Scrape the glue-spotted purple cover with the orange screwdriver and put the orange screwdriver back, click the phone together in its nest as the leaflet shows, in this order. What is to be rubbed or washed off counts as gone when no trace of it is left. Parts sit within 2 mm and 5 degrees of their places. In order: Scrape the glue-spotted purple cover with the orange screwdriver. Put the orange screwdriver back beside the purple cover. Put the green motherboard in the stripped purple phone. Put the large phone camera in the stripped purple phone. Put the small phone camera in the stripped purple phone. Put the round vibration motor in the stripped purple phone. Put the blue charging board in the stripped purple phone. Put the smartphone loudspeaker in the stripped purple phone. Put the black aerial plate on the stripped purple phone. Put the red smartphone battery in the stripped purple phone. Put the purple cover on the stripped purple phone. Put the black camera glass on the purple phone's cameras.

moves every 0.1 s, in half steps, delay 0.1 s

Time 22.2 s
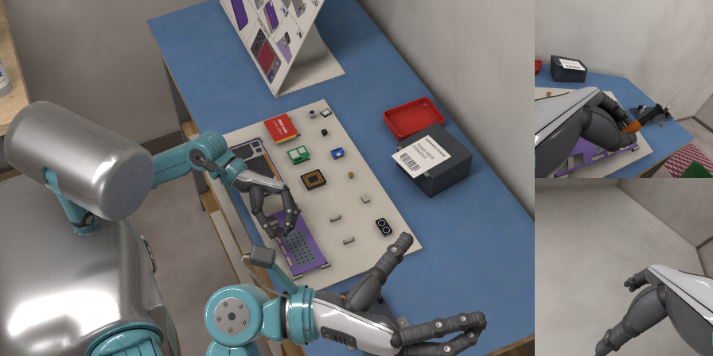C551 R532673358585485550551504414096t515488623i521606624m504606625e463725303 L481800465518547414402500479011t515467625i521442625m504441625e387815514

L519502453
L519502450
L519500450
L519500453
L514500461
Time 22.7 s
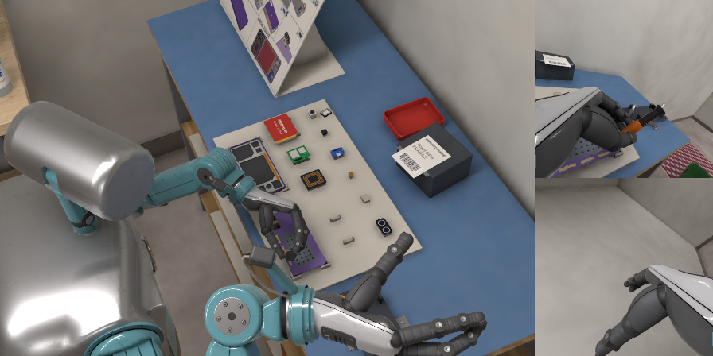C551 R532673358585485550551504414096t515488623i521606624m504606625e463725303 L486800454518547414402500480011t515467625i521442625m504441625e394818507

L511500473
L501500497
L492500520
L486500539
L483502549e473494528
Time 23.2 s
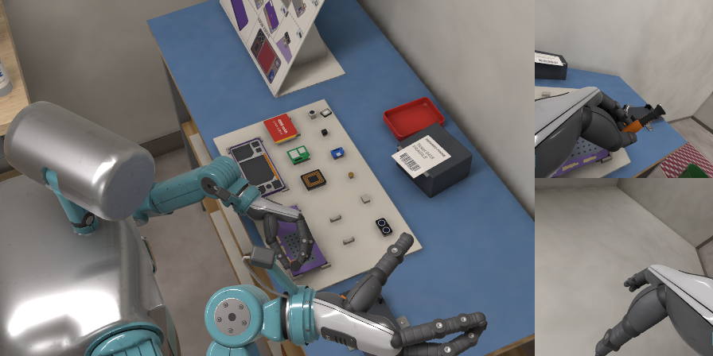C551 R532673358585485550551504414096t515488623i521606624m504606625e463725303 L487800451518547414402500480011t515467625i521442625m504441625e395818506

L481502550
L480502548
L481500547
L482502541t503481493
L490502524
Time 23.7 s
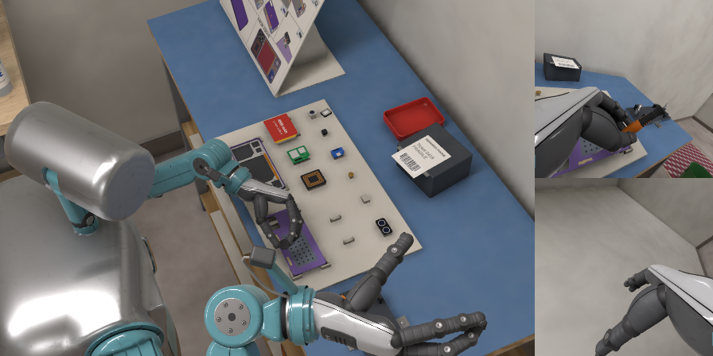C551 R532673358585485550551504414096t515488623i521606624m504606625e463725303 L482800463518547414402500480011t515467625i521442625m504441625e387816514

L499500503
L510500479
L516500460
L519500453
L519500450
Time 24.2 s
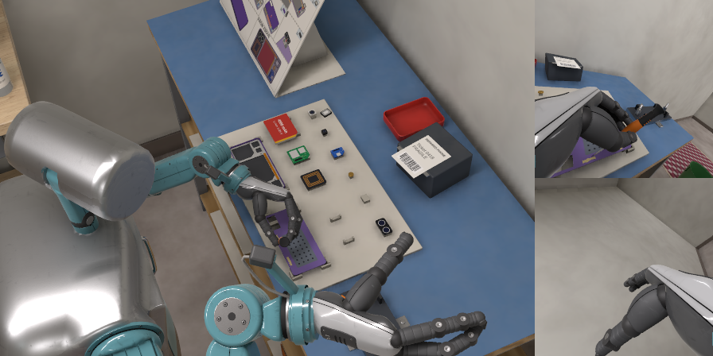C551 R532673358585485550551504414096t515488623i521606624m504606625e463725303 L483800461518547414402500480011t516467624i521442625m504441625e389817512

L519500450
L519500453
L514500461
L509500474
L498500501
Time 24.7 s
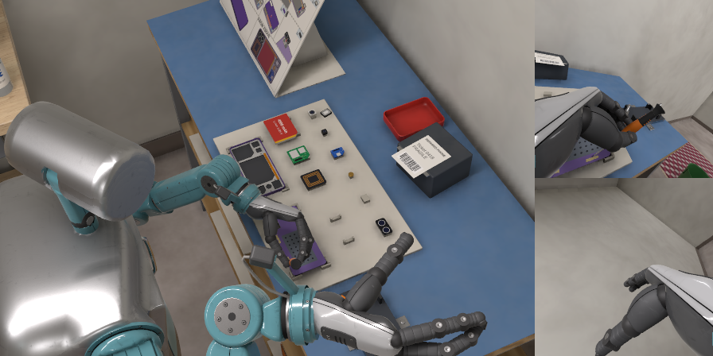C551 R532673358585485550551504414096t515488623i521606624m504606625e463725303 L488800449518547414402500480011t516467624i521442625m504441625e397819503

L491500526
L485502542
L481502547
L480500548
L480500548
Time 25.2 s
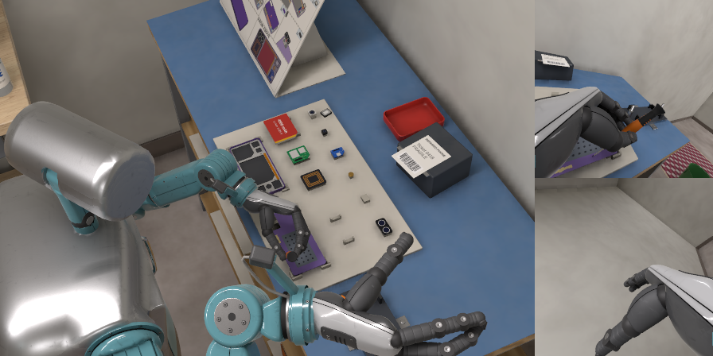C551 R532673358585485550551504414096t515488623i521606624m504606625e463725303 L485800455518547414402500479011t516467624i521442625m504441625e393818508

L481502547
L484500543
L488494532
L494490519
L497486509
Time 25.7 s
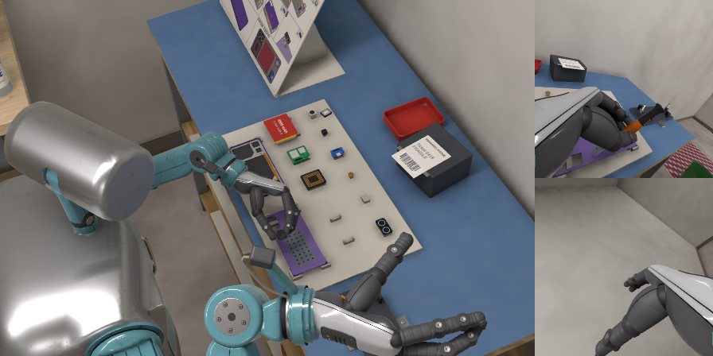C551 R532673358585485550551504414096t515488623i521606624m504606625e463725303 L481800467518547414402500480011t516467624i521442625m504441625e386814517

L499484506
L499490503
hold
hold
L507500503507498503500
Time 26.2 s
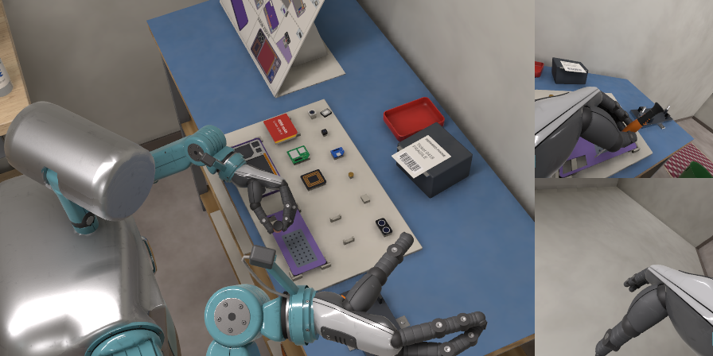C551 R532673358585485550551504414096t515488623i521606624m504606625e463725303 L480797468518547413402500480011t516467624i521442625m504441625e387813518

L519500506516498506500
L531500510528496509500
L544500514537494511500e580478513
L550500516545492512500e593472511
L555502516549492515500
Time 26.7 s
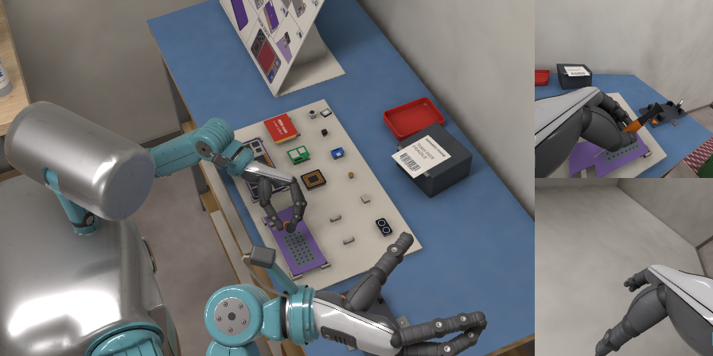C551 R532673358585485550551504414096t515488623i521606624m504606625e463725303 L488798471517566427403498476011t516467624i521442625m504441625e403809521

L556510517549492515500
L556516517549492515500
L556526517551490513500
L555534516551490513500
L554536514546492514500
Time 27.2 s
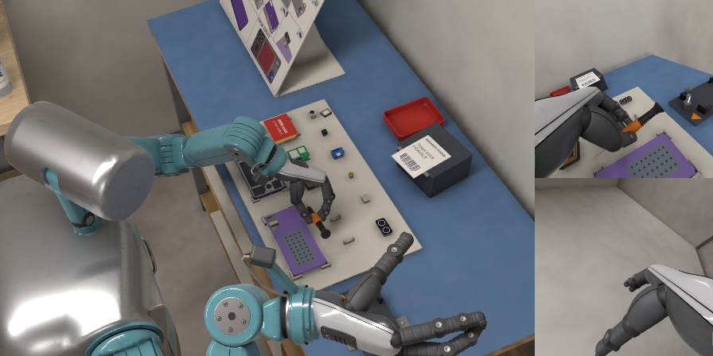C551 R532673358585485550551504414096t515488623i521606624m504606625e463725303 L501803476511591461405497468011t516467624i521442625m504441625e422800521

L548534513542494512500t502482494m500506497
L537526511532494507500
L525518507521496505500
L512508504511498502500
hold
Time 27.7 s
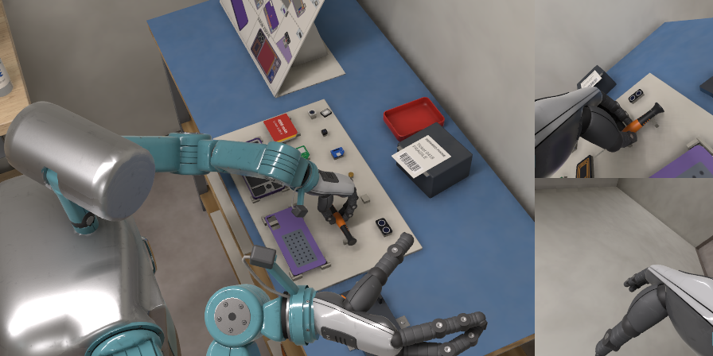C551 R532673358585485550551504414096t515488623i521606624m504606625e463725303 L512811481502600493408500462011t516467624i521442625m504441625e435793515

L500500500
hold
L500502500
L500506500
L500512500500498500500
L500516500
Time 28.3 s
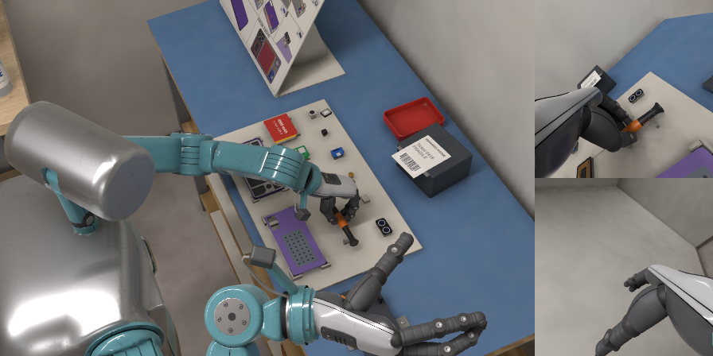C551 R532673358585485550551504414096t515488623i521606624m504606625e463725303 L512812481502600495408500462011t516467624i521442625m504441625e435793515

L499518498
L500514500
L500510500
hold
hold
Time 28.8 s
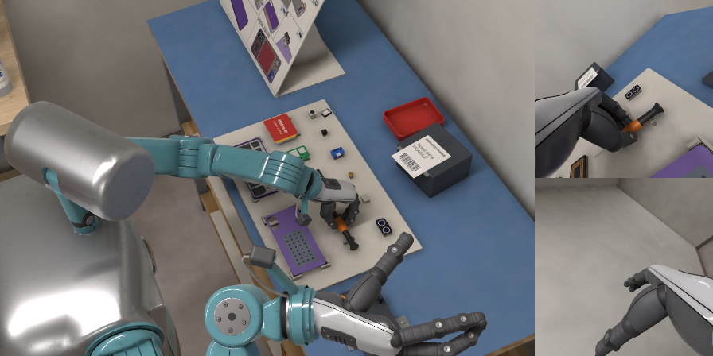C551 R532673358585485550551504414096t515488623i521606624m504606625e463725303 L512816481502600495408500461011t516467624i521442625m504441625e434795514

hold
Lt501491498i499506498m500503499
Lt500499500i500501500m500501500
Lt500501500i500499500m500499500
Lt500501500i500498500m500498500
Lt500502500i500498500m500497500
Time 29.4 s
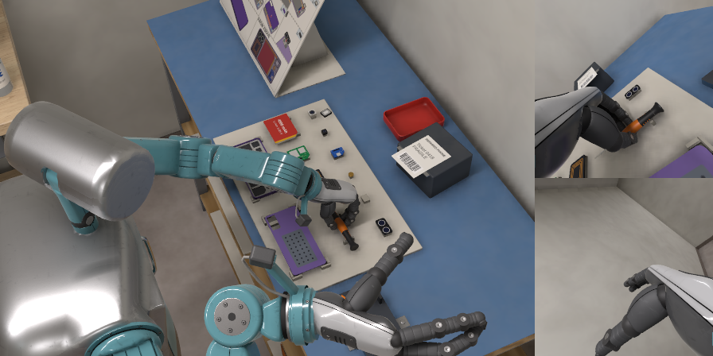C551 R532673358585485550551504414096t515488623i521606624m504606625e463725303 L512816481502600495408500461014t515469625i521441626m504440625e434795514

Li500497500m500497500
Lt500504500i500495500m500496500
Lt500502500
Lm500498500
Lm500499500
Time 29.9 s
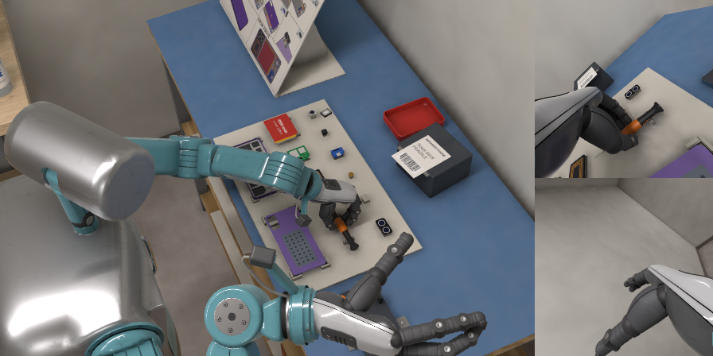C551 R532673358585485550551504414096t515488623i521606624m504606625e463725303 L512816481502600495408500461023t515472625i521435626m504435625e434795514

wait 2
L500498500t500503500i500496500m500496500
L500496500
L500488500
L500482500
L500478500
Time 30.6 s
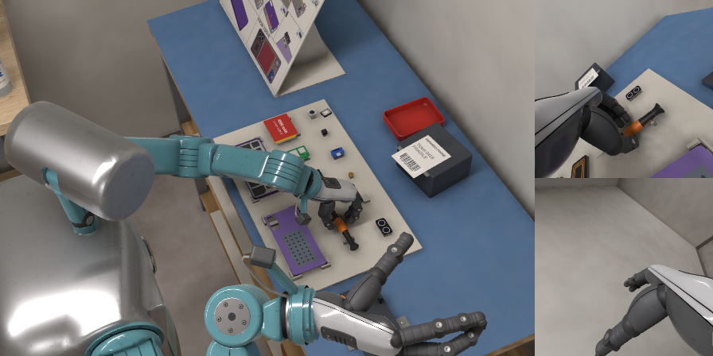C551 R532673358585485550551504414096t515488623i521606624m504606625e463725303 L512814481502600495408500461029t515475625i521431626m504431625e434795514

L500476500
L500480500
hold
hold
hold
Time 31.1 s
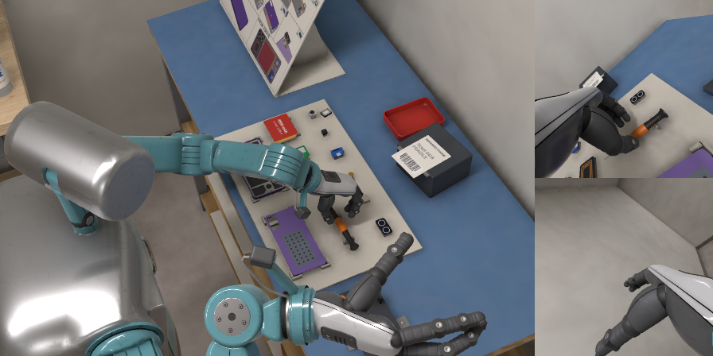C551 R532673358585485550551504414096t515488623i521606624m504606625e463725303 L512810481502600495408500461030t515475625i521431626m504431625e436793514

L497498509500510500500t500501500
L492496520500522500500
L486496536502538499500
L480494548502552499500
L475494559503560501500
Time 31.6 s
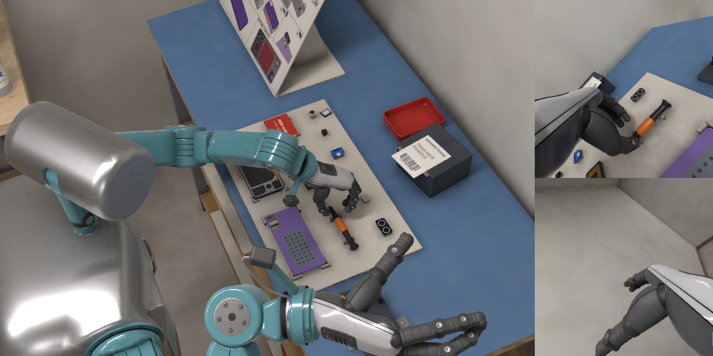C551 R532673358585485550551504414096t515488623i521606624m504606625e463725303 L509809488502600496401501486030t515476625i521431626m504431625e429792523

L472496568503566501500
L469500575500568500500
L467500579500568500500
L468500580502568499500
L468498580502568499500
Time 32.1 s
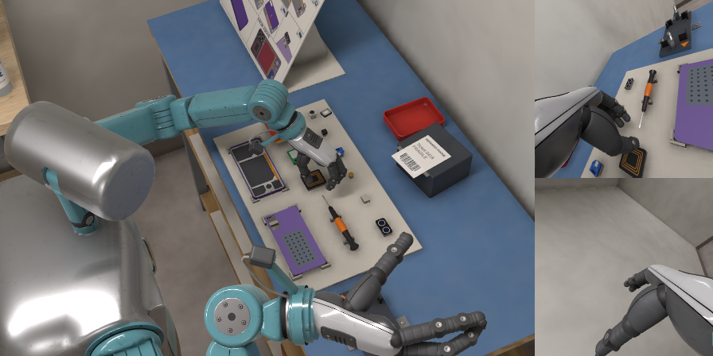C551 R532673358585485550551504414096t515488623i521606624m504606625e463725303 L501808507500600498411501546031t515476625i521431626m504431625e416785538

L467502579502568499500
L468506576502566499500
L471508571503562501500
L476510560503556501500
L482510544503544501500
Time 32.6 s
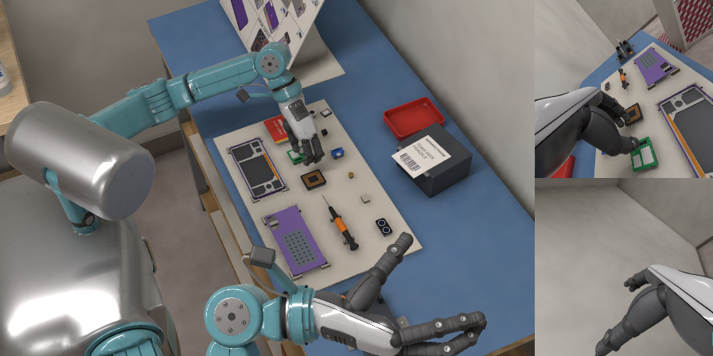C551 R532673358585485550551504414096t515488623i521606624m504606625e463725303 L494809525500600499446501584031t515476625i521431626m504431625e415780541

L486508529502530499500
L493504515502516499500
hold
L500500500501500502500
hold
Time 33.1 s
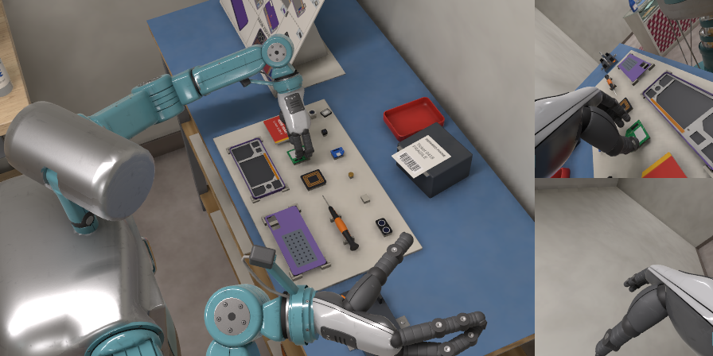C551 R532673358585485550551504414096t515488623i521606624m504606625e463725303 L491811531500600500463501593031t515476625i521431626m504431625e418777541

L500502500
L500508500
L500514500
L500518500
L500518500500498500500
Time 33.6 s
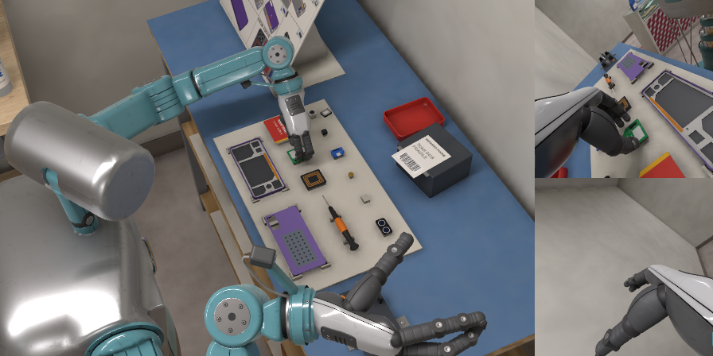C551 R532673358585485550551504414096t515488623i521606624m504606625e463725303 L491813531500600500463500593031t515476625i521431626m504431625e418778541

L500514500
L500508500
L500504500
Lm500499500
Lt500495499i500504500m500502500
Lt500493500i500506500m500505501
Li500506500
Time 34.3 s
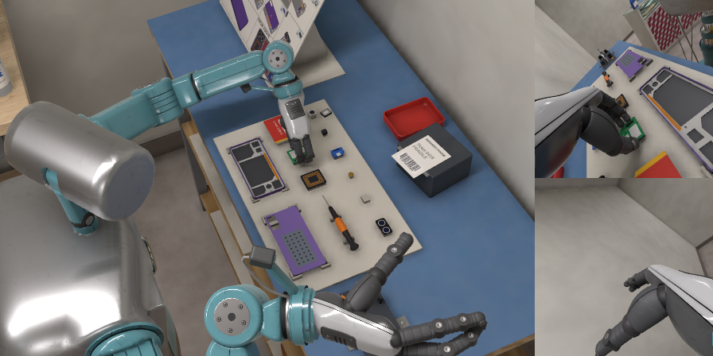C551 R532673358585485550551504414096t515488623i521606624m504606625e463725303 L491815531500600500462500593028t515474625i521432626m504431625e418779541

Lt500495500i500507500m500506500
Lt500497499i500502499m500503499
L499506503t501493498i500504498m500504498
Lt501488497i499506498m500505498
Lt501486496i499508498
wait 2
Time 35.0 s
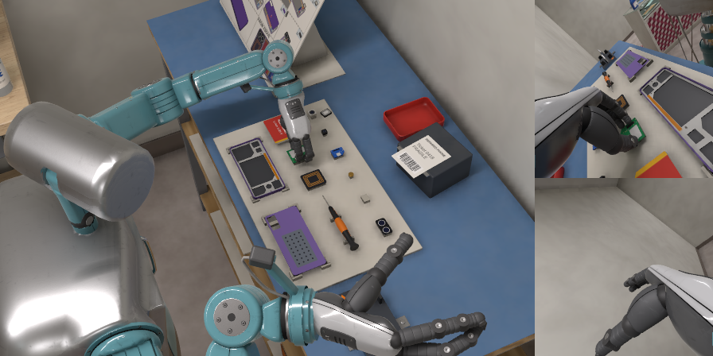C551 R532673358585485550551504414096t515488623i521606624m504606625e463725303 L491815531500600499462501593024t514473625i521436626m504433626e418779541

L498502501
L497496502
L485488503
L472478505
L447478508
L428482511
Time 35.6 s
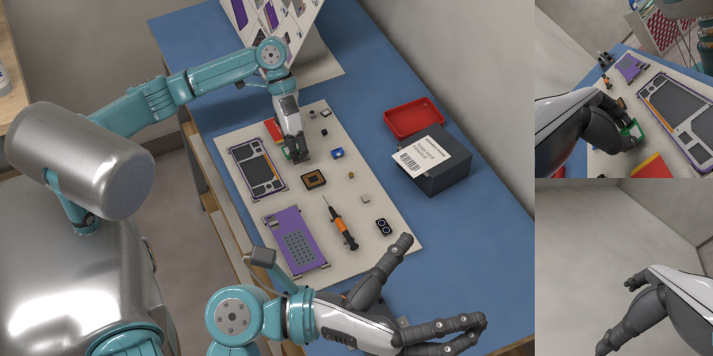C551 R532673358585485550551504414096t515488623i521606624m504606625e463725303 L485811532500600500462500593024t514473625i521436626m503433626e412779543

L413492514
L410500514e407486528
L419510513
L432514511498502501500
L451516507
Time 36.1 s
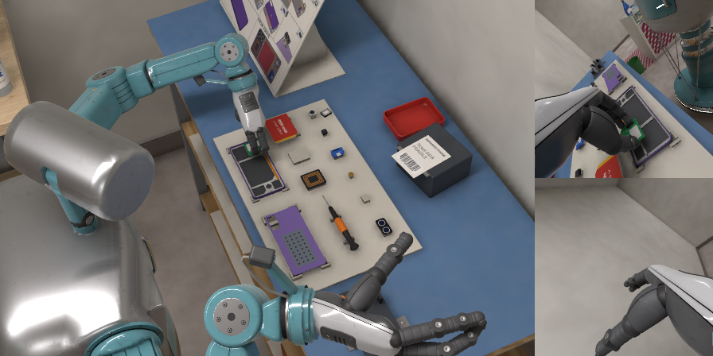C551 R532673358585485550551504414096t515488623i521606624m504606625e463725303 L465811535500600500462500593024t514473625i521436626m503433626e393777549

L470514506
L487510502
hold
L500500500
hold
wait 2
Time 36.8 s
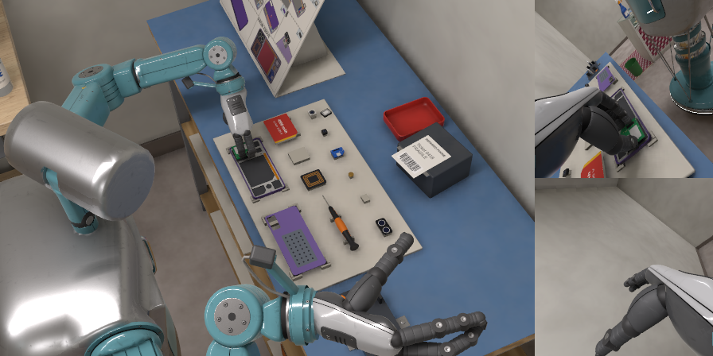C551 R532673358585485550551504414096t515488623i521606624m504606625e463725303 L459814535500600499463500593024t514473625i521436626m503433626e385775550

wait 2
L499500503
hold
L500500500
hold
L500504500500498500500
L499508498499496498500
L499508498497496499500
